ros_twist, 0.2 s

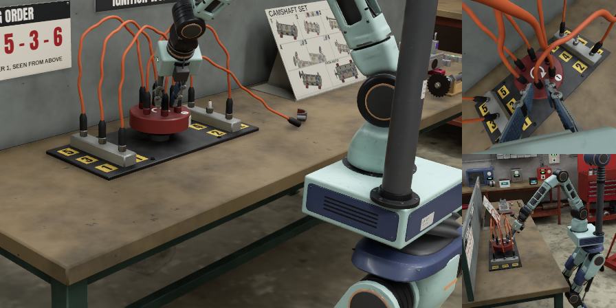R 609 30 134, 51 -30 -81, -50 -86 0, 28. Base. Camera -655 1306 659, 60 -72 -35, -76 -65 5

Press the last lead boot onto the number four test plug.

twist: {linear: {x: -0.018, y: 0.005, z: 0.014}, angular: {x: -0.04, y: 0.04, z: 0.05}}
gripper: {position: 0.028}
cmd_vel: {linear: {x: 0.000, y: 0.000}, angular: {z: 0.00}}
